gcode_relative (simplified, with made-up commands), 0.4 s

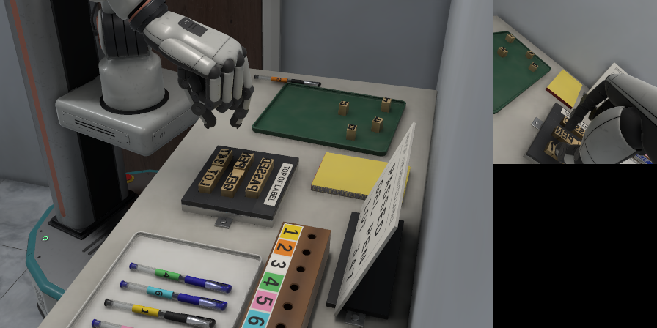R 514 -265 103, 13 1 -99, 95 28 13, 9, tips 29 41 177, 30 87 178, 7 57 90, -14 54 83, -30 54 78. Camera 1029 -981 598, -46 70 -55, 84 54 -2

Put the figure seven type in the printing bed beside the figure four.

G91 G1 X-41.7 Y45.0 Z63.6 A-0.3 B5.0 C-1.1 S8.6
